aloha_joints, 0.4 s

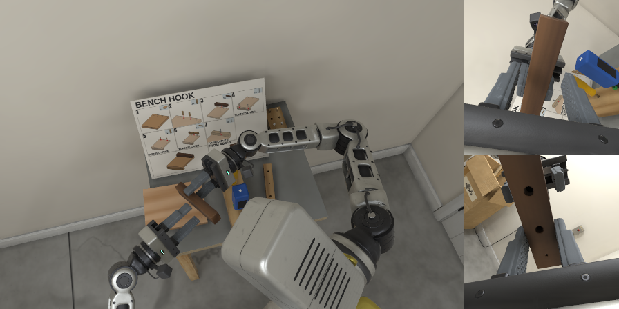R joints 65 47 -70 106 156 -35 31, 427 5 312, 0 100 0, 34 1 94, 31. L joints 37 48 -33 117 131 -49 53, 386 48 327, 0 -100 0, -34 0 -94, 51. Torso joints 470. Base. Camera 104 177 1253, 32 -31 -90, -70 -71 0
[0.646, 0.837, -0.573, 2.042, 2.294, -0.849, 0.923, 0.46, 1.139, 0.826, -1.221, 1.858, 2.719, -0.616, 0.533, 0.28, 0.470, 0.000, 0.000, 0.000]

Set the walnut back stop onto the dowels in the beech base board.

[0.708, 0.761, -0.655, 2.022, 2.208, -0.797, 0.972, 0.46, 1.140, 0.825, -1.221, 1.859, 2.719, -0.615, 0.533, 0.19, 0.470, 0.000, 0.000, 0.000]
